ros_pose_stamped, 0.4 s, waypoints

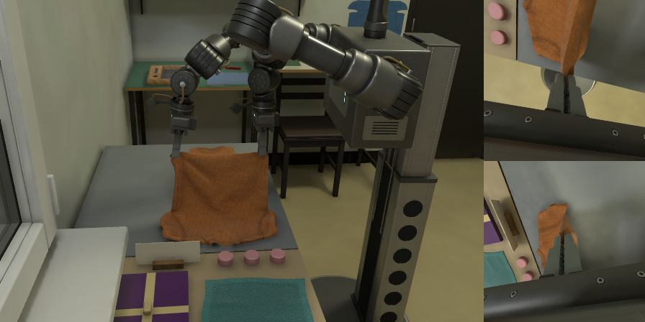R 609 104 225, 15 7 -99, 6 -100 -6, 3. L 362 87 225, -1 9 -100, 7 -99 -9, 4. Base. Camera 496 1294 770, -6 -90 -43, -100 5 3
right_pose: {position: {x: 0.6093, y: 0.1037, z: 0.2253}, orientation: {x: -0.996, y: -0.030, z: -0.076, w: 0.034}}
right_gripper: {position: 0.0032}
left_pose: {position: {x: 0.3615, y: 0.0874, z: 0.2254}, orientation: {x: -0.999, y: -0.033, z: 0.002, w: 0.043}}
left_gripper: {position: 0.0041}
base: {forward: 0.0000, left: 0.0000, turn_left: 0.000}

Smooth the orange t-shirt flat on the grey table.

right_pose: {position: {x: 0.6111, y: 0.0848, z: 0.2033}, orientation: {x: -0.996, y: -0.028, z: -0.077, w: 0.034}}
right_gripper: {position: 0.0001}
left_pose: {position: {x: 0.3636, y: 0.0681, z: 0.2031}, orientation: {x: -0.999, y: -0.030, z: 0.002, w: 0.044}}
left_gripper: {position: 0.0062}
base: {forward: 0.0000, left: 0.0000, turn_left: -0.001}
